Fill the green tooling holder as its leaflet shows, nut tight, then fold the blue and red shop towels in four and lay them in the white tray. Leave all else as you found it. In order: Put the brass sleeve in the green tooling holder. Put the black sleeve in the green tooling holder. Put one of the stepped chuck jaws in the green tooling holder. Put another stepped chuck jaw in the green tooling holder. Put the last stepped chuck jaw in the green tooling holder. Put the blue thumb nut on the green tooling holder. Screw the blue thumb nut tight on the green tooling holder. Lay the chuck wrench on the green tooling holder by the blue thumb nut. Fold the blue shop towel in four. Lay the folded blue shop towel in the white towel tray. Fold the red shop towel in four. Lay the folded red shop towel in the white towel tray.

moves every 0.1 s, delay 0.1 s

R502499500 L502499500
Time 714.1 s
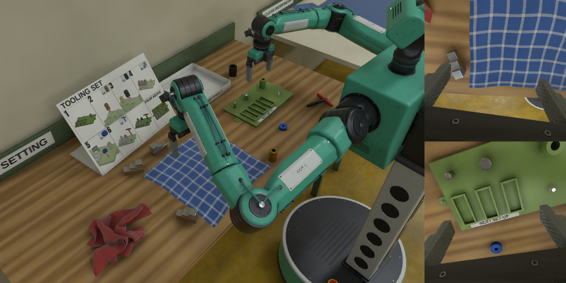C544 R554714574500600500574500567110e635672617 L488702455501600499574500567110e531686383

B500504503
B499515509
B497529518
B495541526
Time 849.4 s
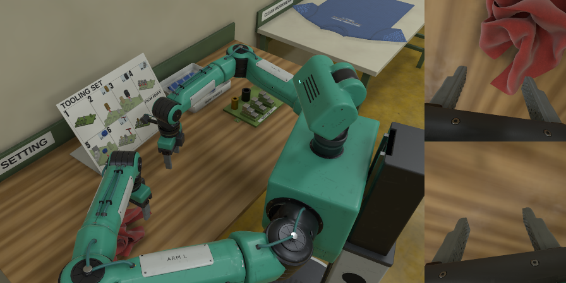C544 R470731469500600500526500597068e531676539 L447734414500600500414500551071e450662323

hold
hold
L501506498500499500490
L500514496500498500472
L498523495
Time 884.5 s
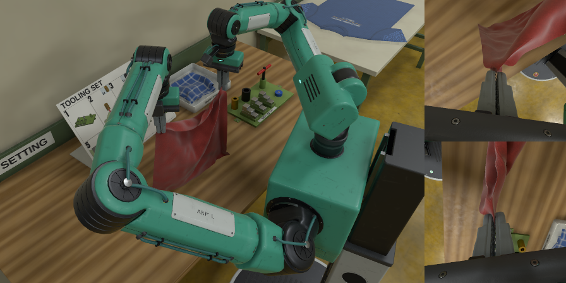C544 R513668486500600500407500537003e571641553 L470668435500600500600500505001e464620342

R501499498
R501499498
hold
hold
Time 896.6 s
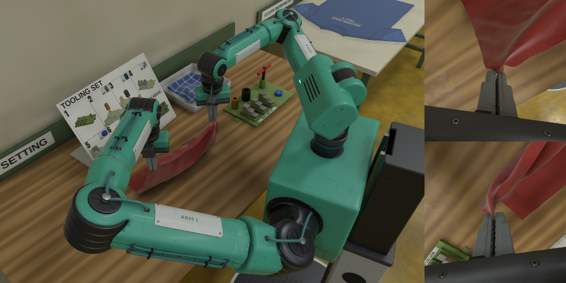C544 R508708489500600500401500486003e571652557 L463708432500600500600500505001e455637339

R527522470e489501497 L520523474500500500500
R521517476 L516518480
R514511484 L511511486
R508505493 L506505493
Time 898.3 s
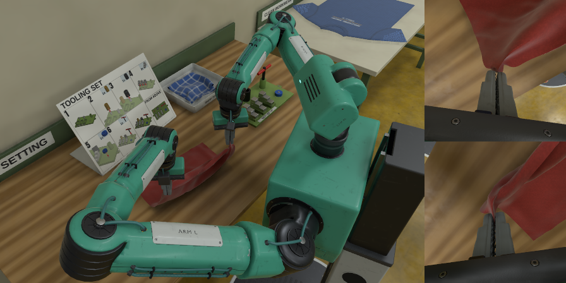C544 R519718477500600500401500486003e566653556 L472718421500600500600500505001e454640333

R493505509 L489505514
R488510516 L481510524e494506523
R484514522 L474513531e493508530
R482516524 L472515534e492511533
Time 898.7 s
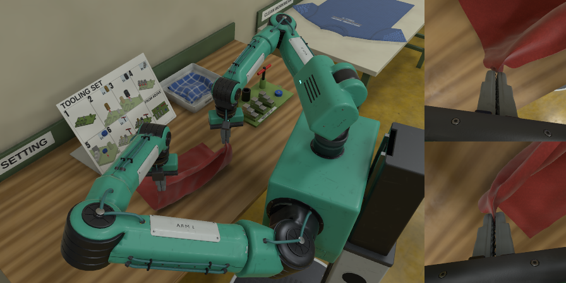C544 R515722482500600500401500486003e567656557 L465722429500600500600500505001e453641338

R481516523 L473517533e492514532
R481518523 L474519530e493516531
R481520523 L475520528e495516531
R481522522 L476522527
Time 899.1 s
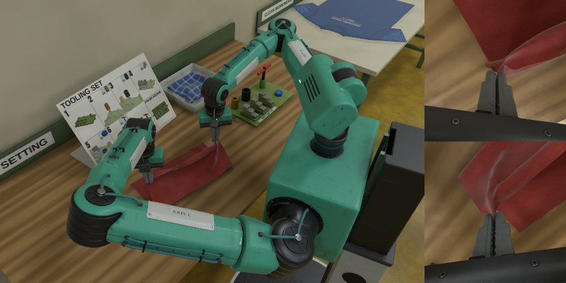C544 R505731494501600500401500486003e569663559 L451731445500600499600500505001e449649356

R481523521 L478524525
R481524521 L479525523
R482525520e493510499 L481525521
R486523516 L485523516
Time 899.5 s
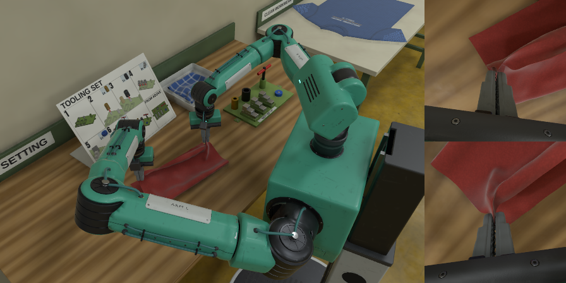C544 R497741503501600500401501487003e569667559 L443741454501600499600500505001e447655365

R490520510 L490520510
R497517503 L497517503e500509510
R502513498 L502514498e500505506
R503509496 L503509496e499506501
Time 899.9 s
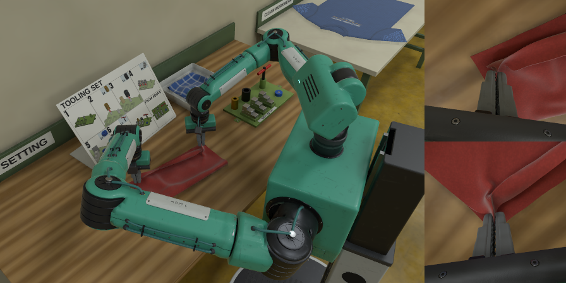C544 R494751507500600500401500486003e566672559 L439751458500600500600500505001e447662371

R502506496 L502506496
L501503498
R501500499
L501499499
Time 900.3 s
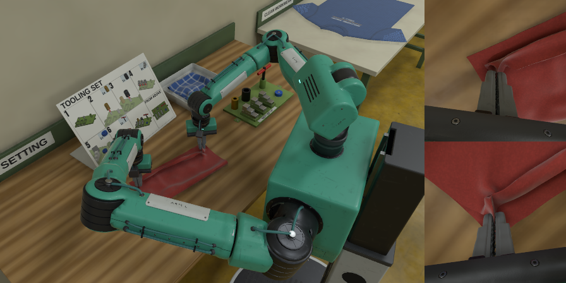C544 R494753506500600500401500486003e566673559 L440753458500600500600500505001e447663371

hold
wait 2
R500499500 L499499500
R500499501 L497499501
R499499503 L494499503
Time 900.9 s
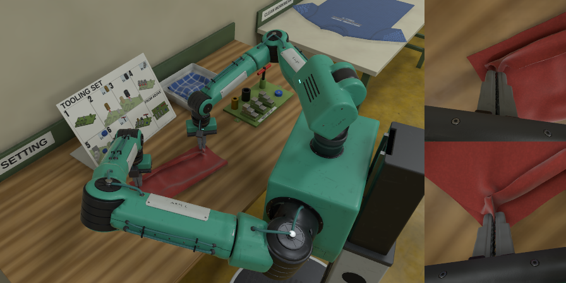C544 R494753507500600500401500486003e566673559 L439753458500600500600500505001e447663371

R498500504 L493499504
R498500504 L494499503
R499499503500500500527 L495499502500500500528
R500498503 L495499500
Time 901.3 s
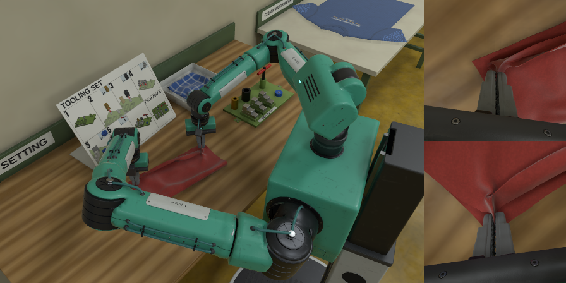C544 R493753509500600500401500487003e567673559 L437753460500600500600500505001e447665373

R501499504 L495499499
R501499505 L495499499
R500498504 L496498499
R500490502 L497490499
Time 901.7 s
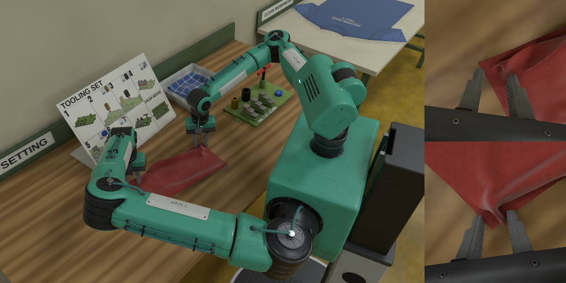C544 R493753511500600500401500486030e568673560 L434753460500600500600500505029e447665373

R500480499500503500504 L498481497500500500506
R499472495500510500500e498487498 L499470490e501484490
R497470490500518500505e494485496 L499465481500500500519e501479481
R496477484501526500500e489489495 L499467469e500480470
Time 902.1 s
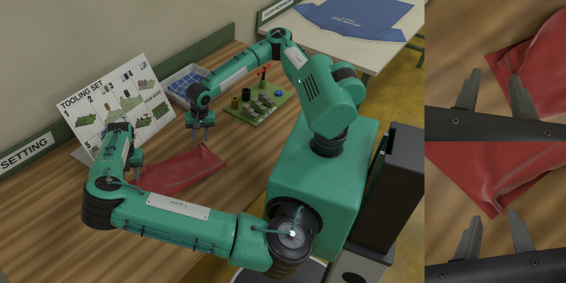C544 R493746511500600500400500493034e569670560 L433745458500600500600500505035e447661370

R494486481501531500506e483492493 L500474460500500500515
R493491480500533500500e483493493 L501479455
R494494480500533500505 L502481453500500500515
R494495480500533500500 L502481453
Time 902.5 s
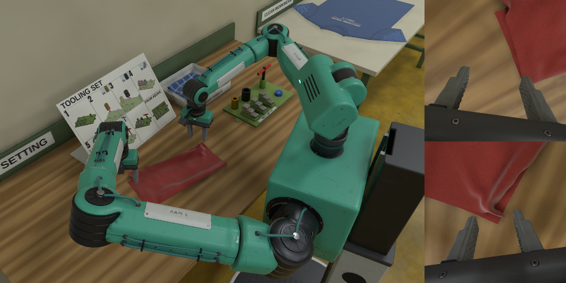C544 R490738502500600500410500543050e562665556 L433732440500600500600500505075e448652348

R494495480500533500506 L501481453500500500514
R494495480500533500500e482494491 L501481453e509493457
R494495480500533500505e483493490 L501482456499500499506e510494461
R494495480500533500500e483494490 L502486466e508498470
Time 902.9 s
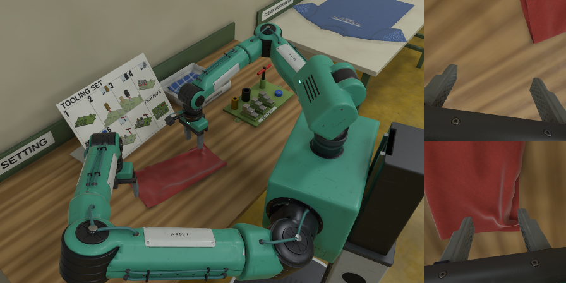C544 R487736494500600501442500582061e554662553 L434724420499600501600500505100e452649327

R495495480499533500506e483495490 L502491477e506500481
R494495481499533500500 L501495489
R494496481500533501505 L501498497
R494495481500533501500
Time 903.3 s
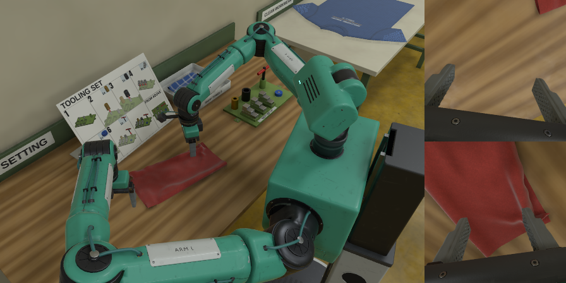C544 R484735486501600500483500599067e549660549 L434721411500600500600500505100e454648322

R495495481500533500506e484493488
R495495481500533500500e484491487
R495495480500533500505e484493487
R495495481500533500500e485494487
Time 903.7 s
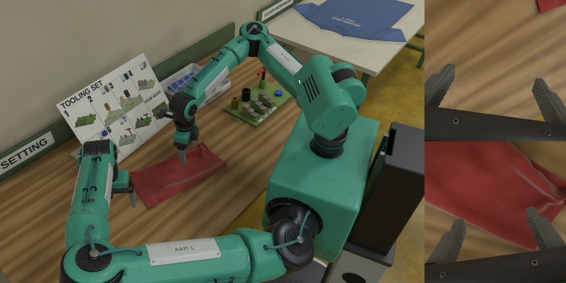C544 R481732476500600500539500592083e540656542 L434721411500600500600500505100e454648322

R495495482500531500500e486494487
R496496486500524500500e490496491
R498497491500516501500e493497493
R500498496499508501500
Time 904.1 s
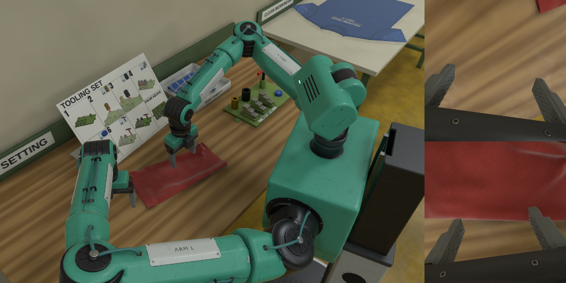C544 R479731469501600501573499568083e536653538 L434721411500600500600500505100e454648322

R501499498499502500503
hold
hold
hold
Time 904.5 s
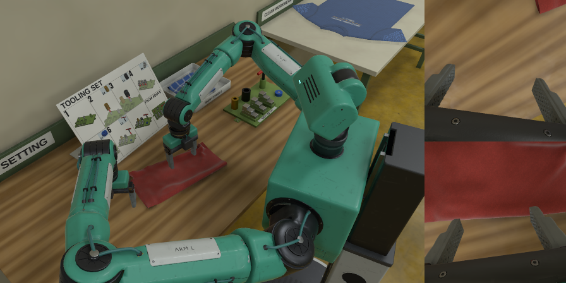C544 R478731468500600500576500565086e535653538 L434721411500600500600500505100e454648322

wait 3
R502499501
L502499501
hold
hold
R501500500
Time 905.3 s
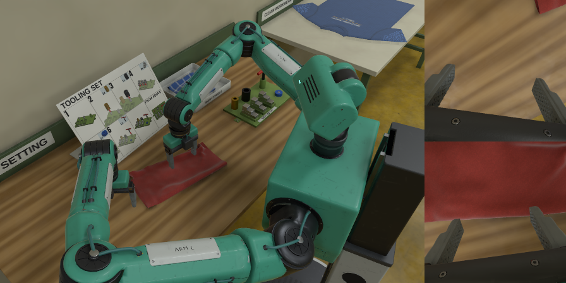C544 R479731469500600500576500565086e536653538 L434721411500600500600500505100e454648322

R501501501500500500496
R498506503500501500500
R495513506500503500493
R492523509500506500500
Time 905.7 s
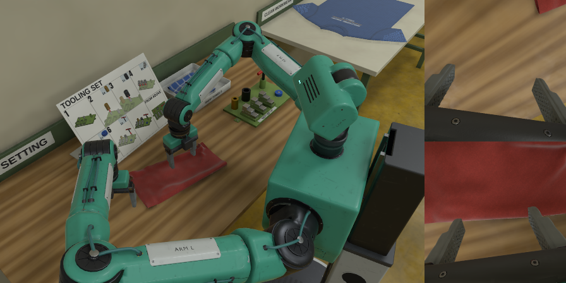C544 R478733469501600500577500564075e535655538 L434721411500600500600500505100e454648322

R489531512500507501495
R489534511500506501500e493518499
R492533509500506500500
R495527506
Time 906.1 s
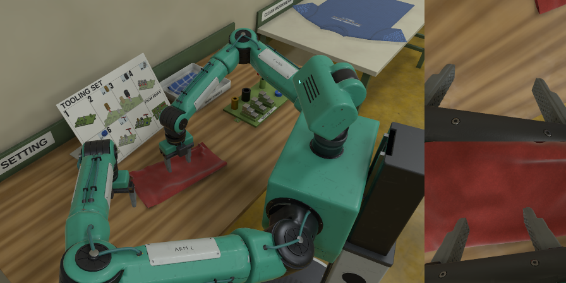C544 R473747474500600500583500556070e532663538 L434721411500600500600500505100e454648322

R499520503
R501512501500501501500
R501506500
hold
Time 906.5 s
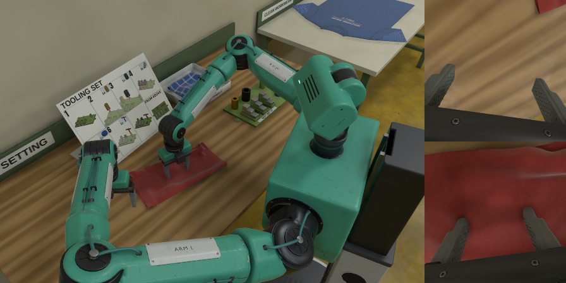C544 R472754475500600500584500554070e532667538 L434721411500600500600500505100e454648322

hold
hold
R501503500500500500490
R501502500500500500490
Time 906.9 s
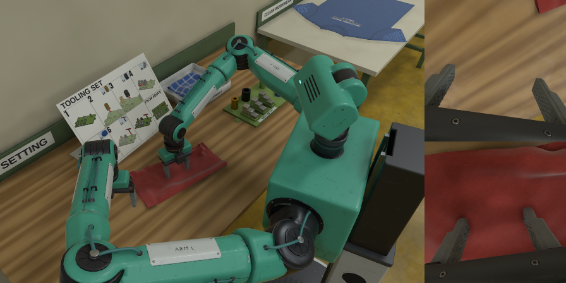C544 R472754475500600500584500554070e532667538 L434721411500600500600500505100e454648322

R502502500500500500490
R502502500500500500490
R502502500500500500490
R501502501500500500490
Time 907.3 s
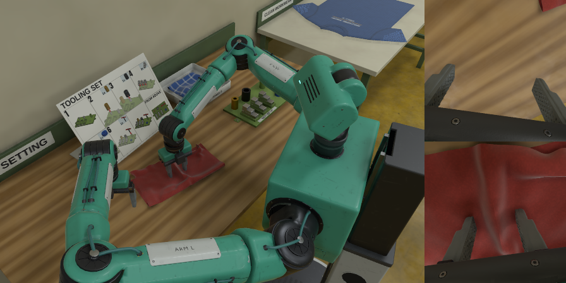C544 R472754475500600500584500554043e532667538 L434721411500600500600500505100e454648322

R501502501500499500490
R502502500500499500490
R502502500500500500490
R502502500500500500490
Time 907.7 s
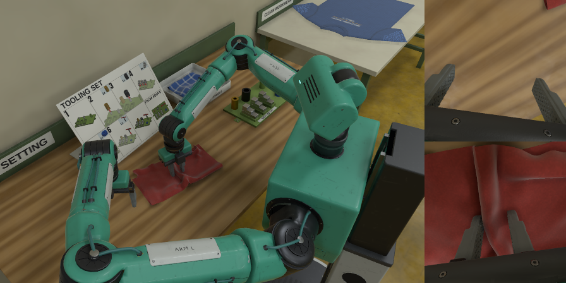C544 R472754475500600500584500555023e532667538 L434721411500600500600500505100e454648322

R501502501500500500490
R501502501500500500490
R501502500500500500493
R501502500500500500493
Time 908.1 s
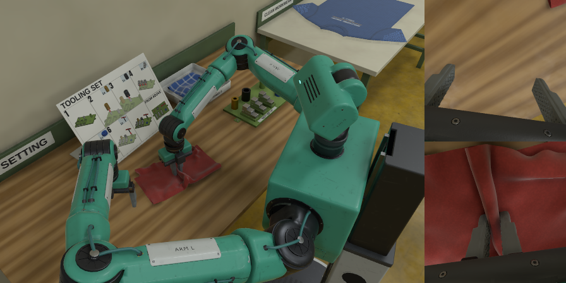C544 R472754475500600500583500555012e532667538 L434721411500600500600500505100e454648322

R501502500500500500494
R501502500500500500494
R501502500500500500495
R501502500500500500495
R501501500500500500495
R501494500
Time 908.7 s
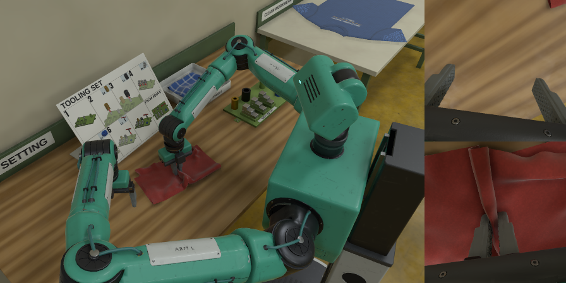C544 R472754475500600500583500555009e532667538 L434721411500600500600500505100e454648322

R501485500e502491500
R501472500e504484500
R502463500e506482501
R502467500e505486501
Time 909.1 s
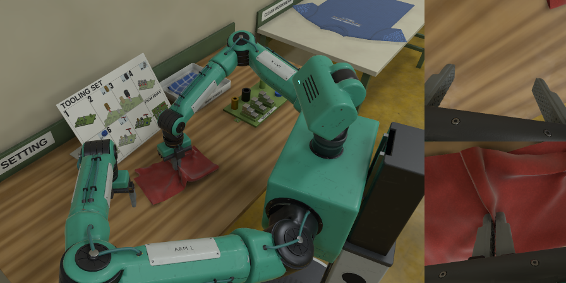C544 R472743475500600500584500555003e534660538 L434721411500600500600500505100e454648322

R501478500e503490500 L501499500
R501488500
hold
R501499500
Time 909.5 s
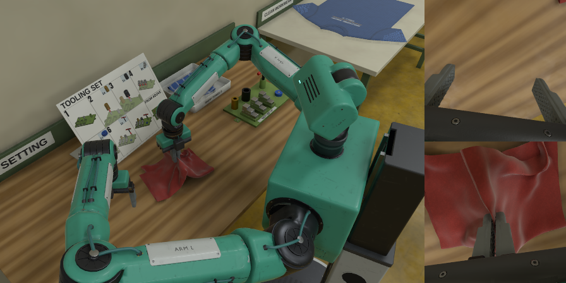C544 R472737475500600500583500555003e535657538 L434721411500600500600500505100e454648322

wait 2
R502490502
R502479504
R503465507
R503455509500499500500
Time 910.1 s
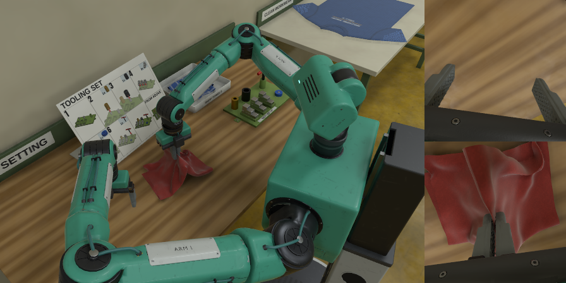C544 R472731476500600500583500555003e538654540 L434721411500600500600500505100e454648322

R504449510e515478503
R504448510e515477502
R503448511500500501500e515480502
R504450513500499501500e515482502
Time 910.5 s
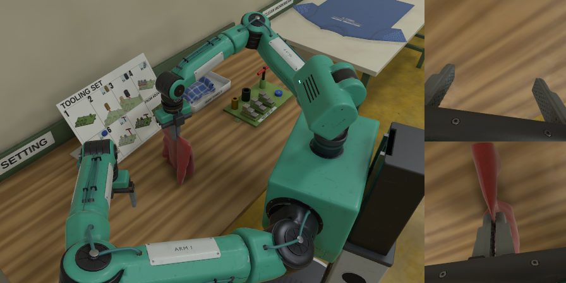C544 R473712480500600500583500556003e543646541 L434721411500600500600500505100e454648322

R506453520499498500500e518486505
R508458527499498501500e521491508
R511468536499498501500e525498513
R513479544499498501500e528504517
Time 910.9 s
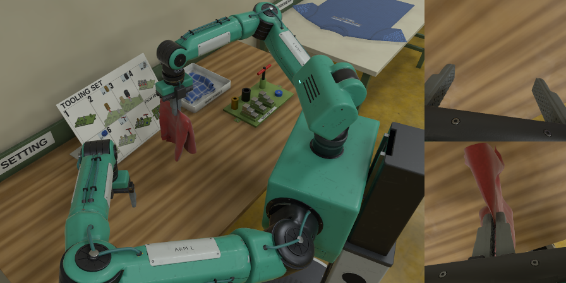C544 R475691489498600498582503558003e552639543 L434721411500600500600500505100e454648322

R513487549499498502500e530508518
R513492550499497502500e530511517
R514494550499497502500e529512516
R514494549499497502500e527512514
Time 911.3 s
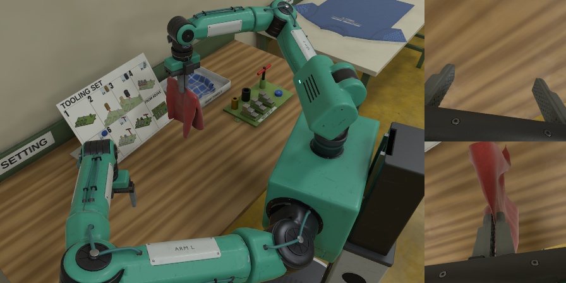C544 R481684513495600496579506561003e570643553 L434721411500600500600500505100e454648322

R514494549499497502500e525512512
R514495550499497502500e523512510
R513495550499497502500e520511508
R513494549499497501500e517509506
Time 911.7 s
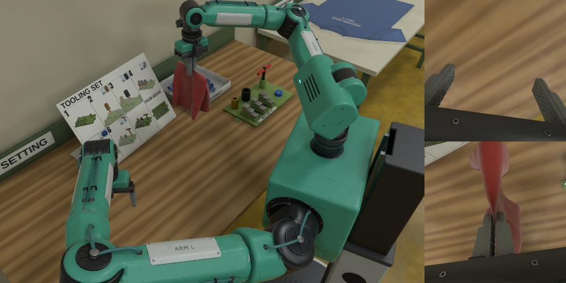C544 R487682532492599493576510564003e579648557 L434721411500600500600500505100e454648322

R510494549499497501500e512507504
R506494550499497502500e507507503
R500495550499497502500e498505501
R494497549499497502500e488502499
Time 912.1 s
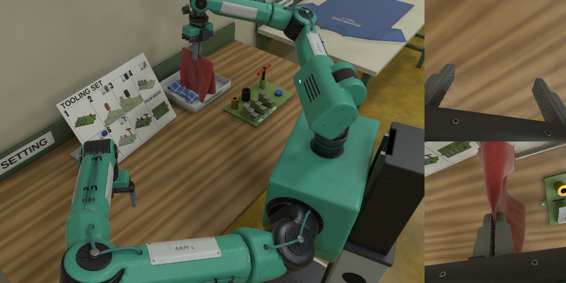C544 R491680555490599490572514568003e585651560 L434721411500600500600500505100e454648322

R484501545499497502500e476502497
R476506541499497502500e466501494
R473517536499497502500e462504493
R474526532499497501500
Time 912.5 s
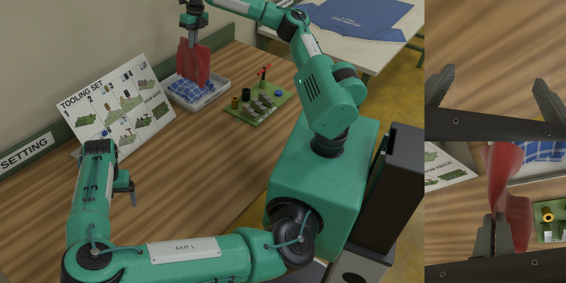C544 R483682578488598486568518571003e574653558 L434721412500600500600500505100e454648322

R477533527499498501500
R480536522500498502500
R486531516
R490521510
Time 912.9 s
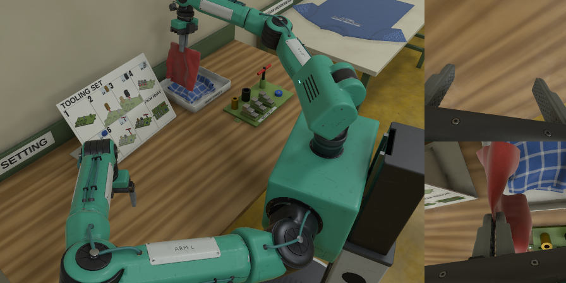C544 R474695589487598484565520573003e563658556 L434721412500600500600500505100e454648322

R495509503
R498502499
hold
hold
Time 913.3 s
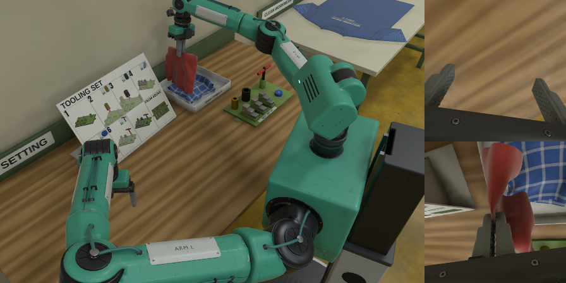C544 R472701592487598485565520573003e559661555 L434721411500600500600500505100e454648322

hold
hold
R501498498
R501498497
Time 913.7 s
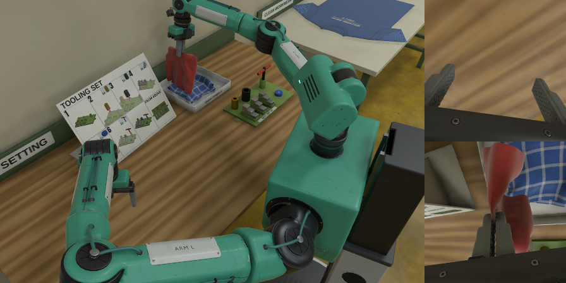C544 R471701592487598485565520573003e559661555 L434721412500600500600500505100e454648322

hold
hold
hold
hold
